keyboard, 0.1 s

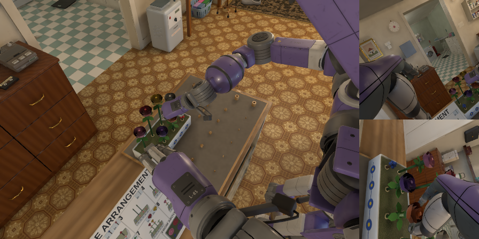R -85 746 604, -16 88 45, -96 -3 -28, 24, tips 15 19 124, 15 72 126, 6 43 71, -10 40 64. L -35 408 191, -23 88 42, 60 47 -65, 96, tips 15 12 123, 21 -106 124, 4 -106 125, -13 -107 122. Base. Camera 909, -5 78 62, 100 7 0

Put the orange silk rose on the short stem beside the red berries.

R> f3 x3
